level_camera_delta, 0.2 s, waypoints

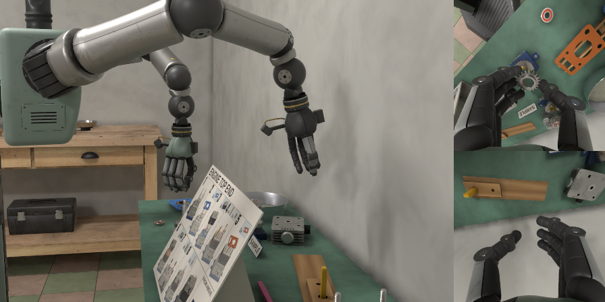R 207 246 1226, 26 96 7, -11 -4 99, 25, tips 0 -23 145, 23 21 147, 0 20 147, -23 21 147. L -128 354 1474, 0 100 1, 54 -1 84, 33, tips 0 23 144, 23 -21 146, 0 -27 147, -23 -14 144. Base. Camera 512, 0 17 99, 100 -1 0

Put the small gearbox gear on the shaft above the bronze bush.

R500500500500500500499t500500500i500500500m500500500r500499500 L508512481500504500486t500487495i500507498m500517495r500500500 B500500500
